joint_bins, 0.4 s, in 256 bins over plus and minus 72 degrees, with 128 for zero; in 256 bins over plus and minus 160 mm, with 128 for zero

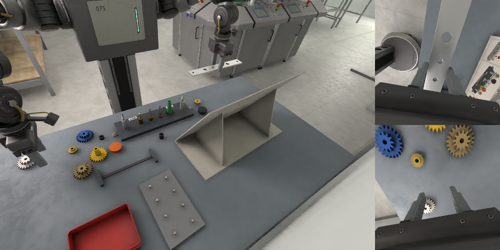R joints 116 48 -128 101 -69 13 -130, 518 -400 912, 1 0 -100, 100 -1 1, 53. L joints 129 48 -122 127 -74 20 74, 428 327 997, 0 0 -100, 100 0 0, 39. Torso joints 682. Base. Camera 1010 -214 1401, -57 40 -71, 52 85 6

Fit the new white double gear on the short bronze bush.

136 143 121 136 124 125 119 129 128 128 128 128 128 128 128 67 128 128 128 128
